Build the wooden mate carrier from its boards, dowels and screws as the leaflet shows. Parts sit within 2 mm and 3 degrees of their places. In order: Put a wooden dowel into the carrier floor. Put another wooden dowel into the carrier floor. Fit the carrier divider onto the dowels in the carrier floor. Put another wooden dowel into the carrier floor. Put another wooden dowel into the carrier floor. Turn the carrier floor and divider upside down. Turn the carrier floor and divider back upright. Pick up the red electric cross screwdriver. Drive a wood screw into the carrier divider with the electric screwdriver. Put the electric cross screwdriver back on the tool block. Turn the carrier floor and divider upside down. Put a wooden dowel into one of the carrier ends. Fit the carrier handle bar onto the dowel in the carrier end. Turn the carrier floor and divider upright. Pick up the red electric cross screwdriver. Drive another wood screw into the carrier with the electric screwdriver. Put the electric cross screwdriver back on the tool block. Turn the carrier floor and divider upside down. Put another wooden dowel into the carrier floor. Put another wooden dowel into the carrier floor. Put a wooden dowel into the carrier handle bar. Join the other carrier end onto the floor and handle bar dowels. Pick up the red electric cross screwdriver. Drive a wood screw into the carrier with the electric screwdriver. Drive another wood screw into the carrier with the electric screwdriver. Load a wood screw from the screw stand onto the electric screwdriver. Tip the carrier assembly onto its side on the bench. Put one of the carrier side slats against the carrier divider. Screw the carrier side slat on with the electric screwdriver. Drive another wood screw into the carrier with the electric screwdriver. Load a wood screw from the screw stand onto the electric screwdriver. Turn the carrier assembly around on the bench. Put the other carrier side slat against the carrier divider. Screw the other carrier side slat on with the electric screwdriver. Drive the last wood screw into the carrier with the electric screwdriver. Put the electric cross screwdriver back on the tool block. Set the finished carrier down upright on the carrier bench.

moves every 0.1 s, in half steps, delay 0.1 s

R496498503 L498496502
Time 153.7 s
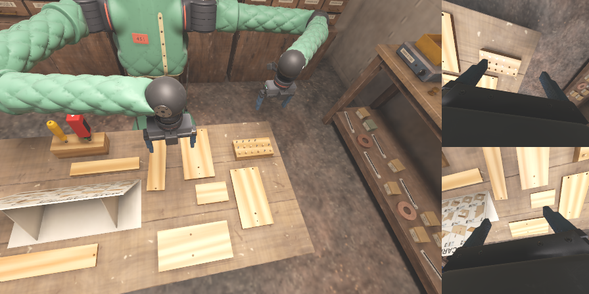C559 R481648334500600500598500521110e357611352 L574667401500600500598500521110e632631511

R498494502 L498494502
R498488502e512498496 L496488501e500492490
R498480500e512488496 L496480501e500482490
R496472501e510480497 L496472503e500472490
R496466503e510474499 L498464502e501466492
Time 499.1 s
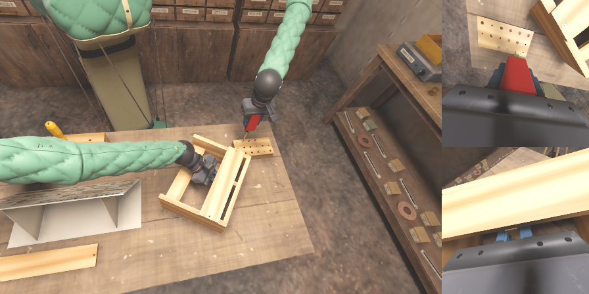C559 R529701325576558470463500407016e400590295 L553672382500600501402500482042e590588499

L493398497e507464493
L481384481e508462474
L469386458
L455396430
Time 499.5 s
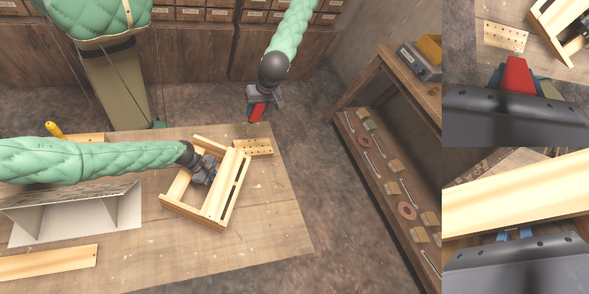C559 R529701325576558469463500407016e400590295 L550651378500600500402500482042e592580496

L448412411
L444430397
L443440389
L443454389e480498367
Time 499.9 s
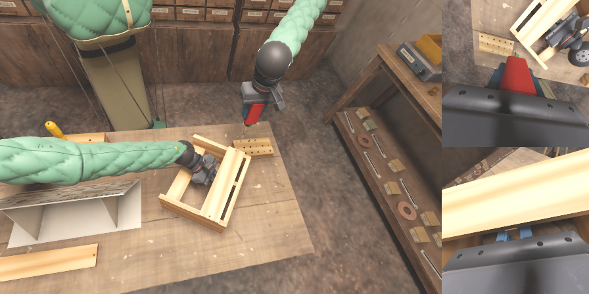C559 R529701325576558470463500407016e400590295 L540637358500600501402500482042e591578473

L443462387e474494366
L444468383e465496364
L446472381e457502365
L445478379e452502370
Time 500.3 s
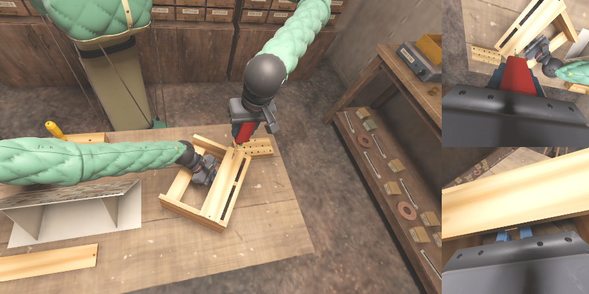C559 R529701325576558470463500407016e401590295 L530631334500600501402500482042e585577446

L447482378
L447486378
L450490382
L455494391
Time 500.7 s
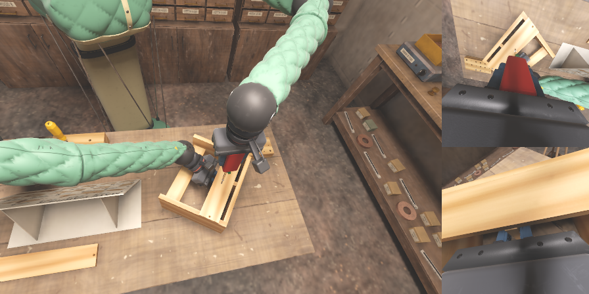C559 R529701325576558469463500407016e401590295 L520629308500600501402500482042e574576422

L462500407498500498500
L471504429
L481508452
L492514475
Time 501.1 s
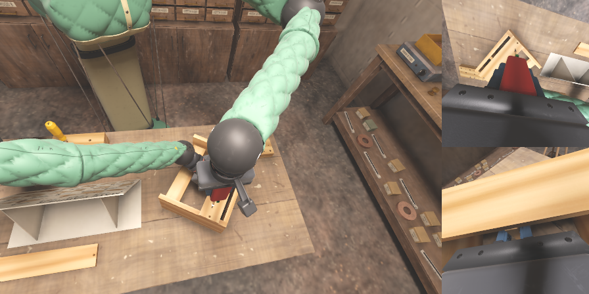C559 R529701325576558470463500407016e401590295 L513630292500600501402500482042e564576408

L499520494
L501514504
hold
hold
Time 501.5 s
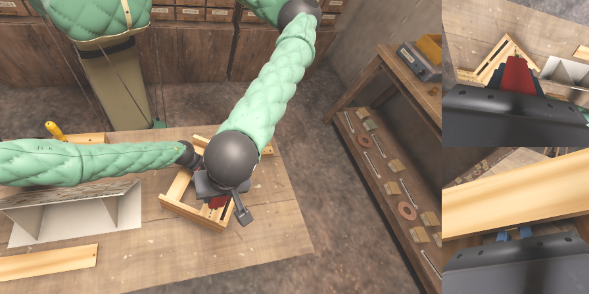C559 R529701325576558469463500407016e401590295 L513634291500600500402500482042e563578407

hold
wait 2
L500496502
hold
hold
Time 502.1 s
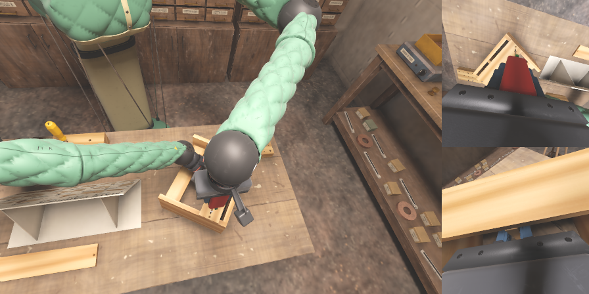C559 R529701325576558469463500407016e401590295 L514634291500600501402500482042e564578408

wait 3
L498494502
hold
hold
L496508503
L496520501
L494528501
L494526501
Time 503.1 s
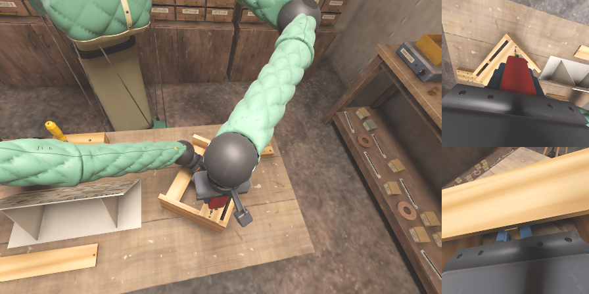C559 R529701325576557469463500407016e401590295 L513637291500600501402501482042e563580407

L496524503
L498520502
L498510502
hold
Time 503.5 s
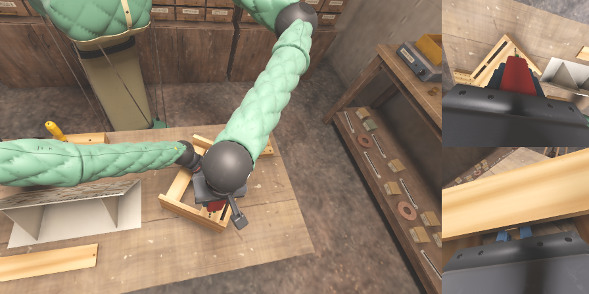C559 R529701325576558469463500407016e401590295 L513643291500600501402500482042e563582408

hold
hold
L498502502
L498510502
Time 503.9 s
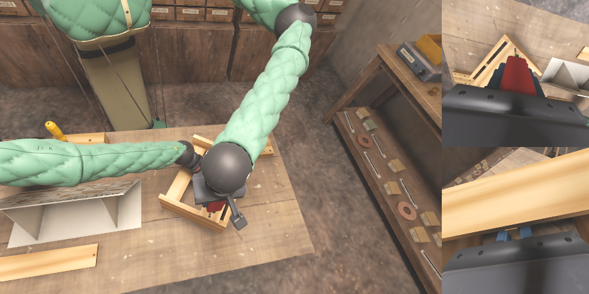C559 R529701325576558469463500407016e401590295 L513643291500600500402500482042e563583408

L498516502
L498516502
L498518502
hold
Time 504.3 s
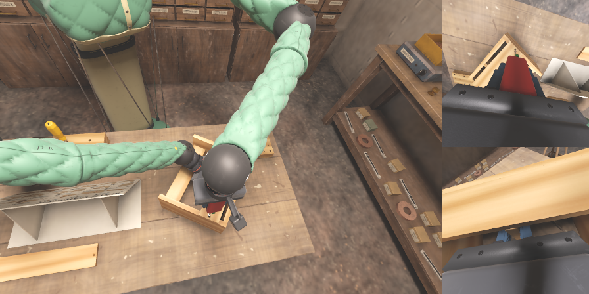C559 R529701325576557469463500407016e401590295 L513644291500600500402500482042e562583407

L500520502
hold
L500522502
hold
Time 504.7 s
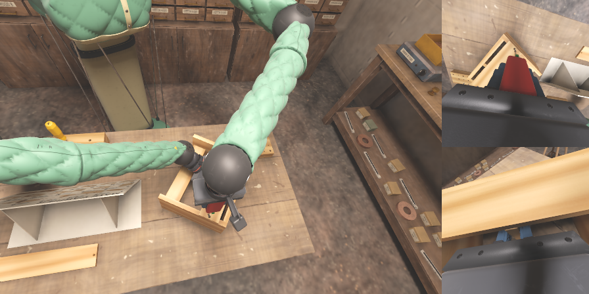C559 R529701325576557469463500407016e401590295 L513644291499600501402499482042e562584407

hold
L503524504
hold
hold
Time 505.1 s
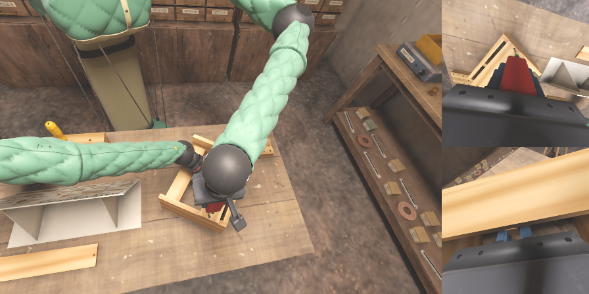C559 R529701325576557469463500407016e401590295 L512644291499600501402499482042e562584407

hold
hold
hold
L501518504
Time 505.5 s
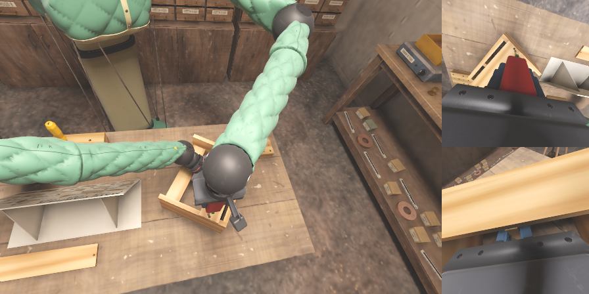C559 R529701325576558469463500407016e401590295 L513644291499600501402499482042e562584407

L501512504
L503510504
hold
L501510504
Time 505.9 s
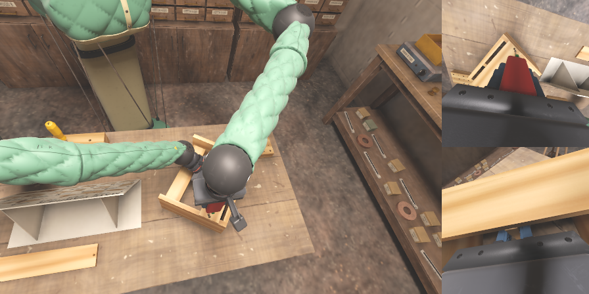C559 R529701325576558469463500407016e401590295 L513644291499600501402499482042e562583407

hold
hold
hold
hold
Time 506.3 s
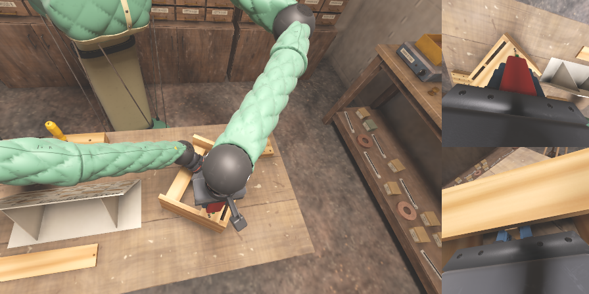C559 R529701325576558469463500407016e401590295 L513644291499600501402499482042e562583407

L503506504
L505506503
hold
hold
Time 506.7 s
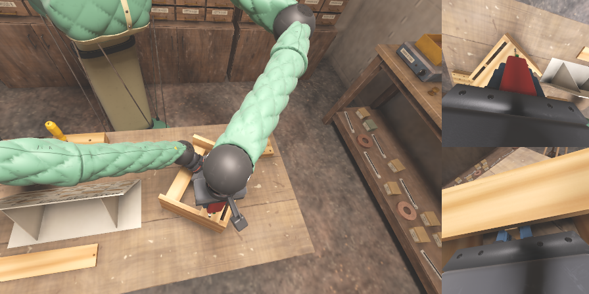C559 R529701325576558469463500407016e401590295 L514644291500600501402500482042e562583407

hold
hold
L498508502
hold
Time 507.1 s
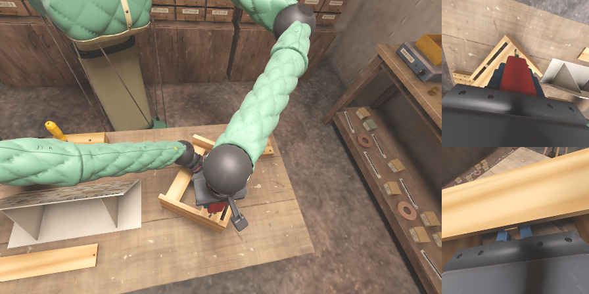C559 R529701325576558469463500407016e401590295 L514645291501600500402501482042e562583407

L498504502
hold
L497504505
hold
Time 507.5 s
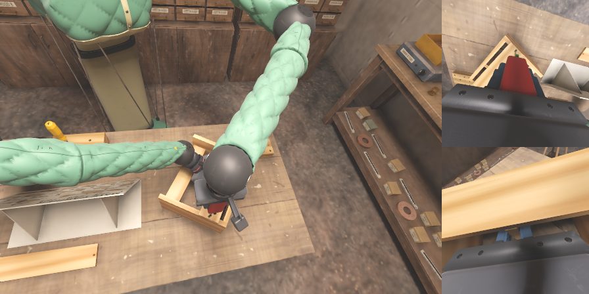C559 R529701325576558469463500407016e401590295 L514645291500600500402500482042e563583408

hold
L498504502
hold
hold
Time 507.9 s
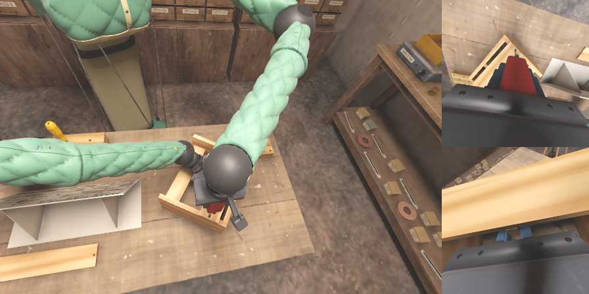C559 R529701325576558469463500407016e401590295 L513645291500600500402500482042e562584408

hold
L497506505
L493508507
L493508507
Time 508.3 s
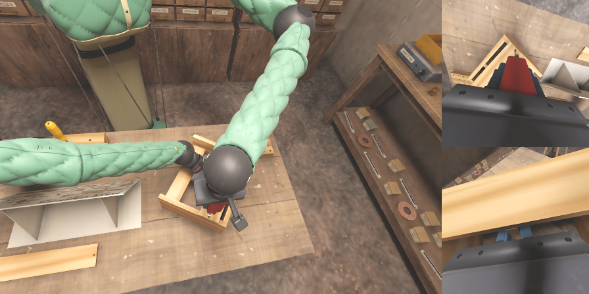C559 R529701325576558469463500407016e401590295 L513645291500600500402500482042e563584408

hold
hold
hold
hold
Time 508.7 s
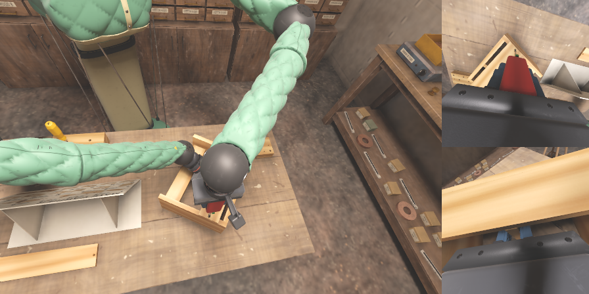C559 R529701325576558469463500407016e401590295 L513645291501600499402501482042e563584408

L497508505
hold
hold
L499508504
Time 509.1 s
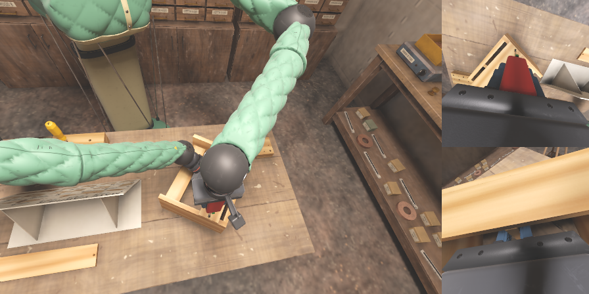C559 R529701325576558469463500407016e401590295 L513646291501600499402501482042e563584408

hold
hold
hold
hold
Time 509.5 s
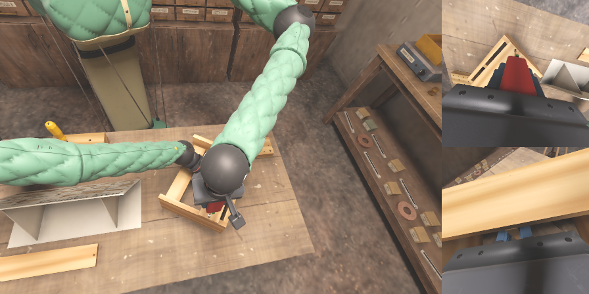C559 R529701325576558469463500407016e401590295 L513646291501600499402501482042e563584408

L499512504
L498518502
L500522502
L500528502
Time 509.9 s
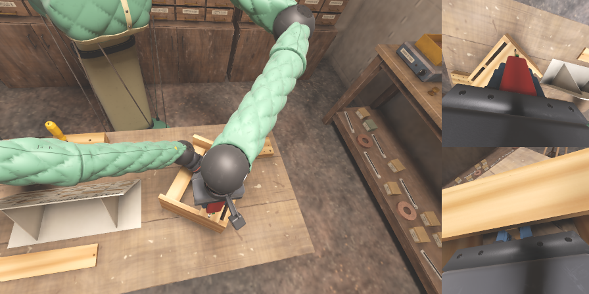C559 R529701325576558469463500407016e401590295 L513646291501600500402501482042e562584407

L500528502
L500528502
L500528502
hold
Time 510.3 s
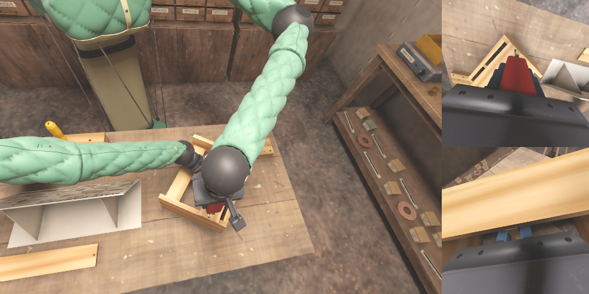C559 R529701325576558469463500407016e401590295 L513646291500600500402500481042e562584407

L499528504
L499528504
L501528504
L501528504
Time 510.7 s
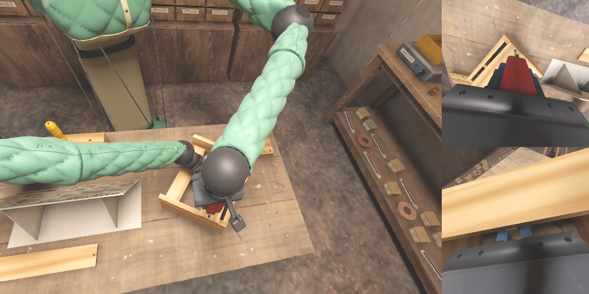C559 R529701325576558469463500407016e401590295 L513647291500600501402501481042e562585407

hold
L499528504
hold
L499528504
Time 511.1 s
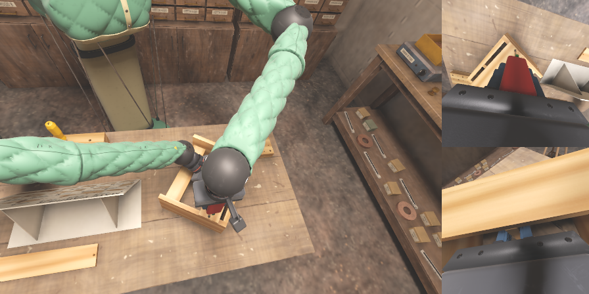C559 R529701325576558469463500407016e401590295 L513647291500600501402500481042e562585407

hold
L501528504
hold
L501528504
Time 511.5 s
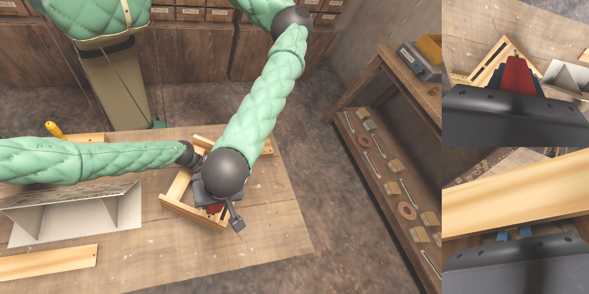C559 R529701325576557469463500407016e401590295 L513647291500600501402500481042e562585407

hold
L499528504
hold
L499528504
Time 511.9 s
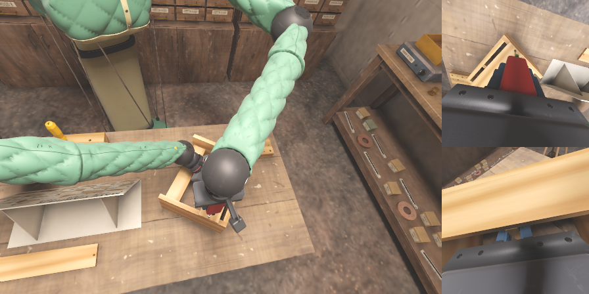C559 R529701325576558469463500407016e401590295 L513648291500600501402500481042e561585407

L501528504
hold
L501528504
hold
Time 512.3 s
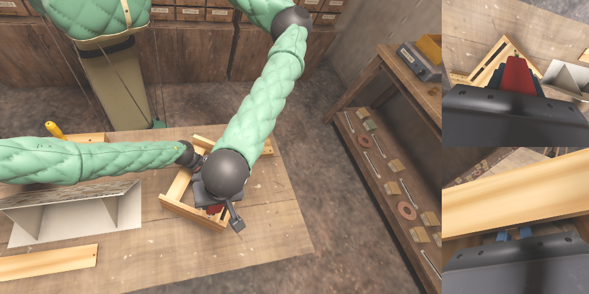C559 R529701325576557469463500407016e401590295 L513648291500600501402500481042e561585407

hold
L499528504
hold
L501528504
